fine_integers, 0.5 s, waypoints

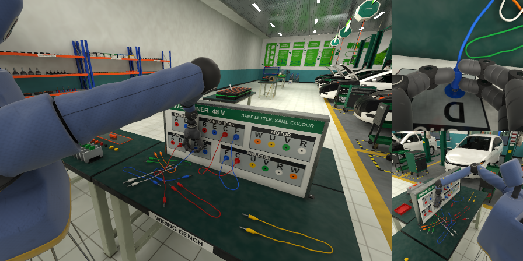R 837 196 108, 10 5 -99, -46 89 0, 4, tips 0 -15 160, 15 10 160, -15 13 161. Base. Camera 257 -687 642, 53 78 -34, 83 -56 1
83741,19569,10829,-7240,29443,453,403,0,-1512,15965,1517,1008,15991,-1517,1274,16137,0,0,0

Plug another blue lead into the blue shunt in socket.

85689,20399,10913,-7230,29381,462,0,0,592,14468,1517,-601,14981,-1517,-626,15037,7,-3,-5
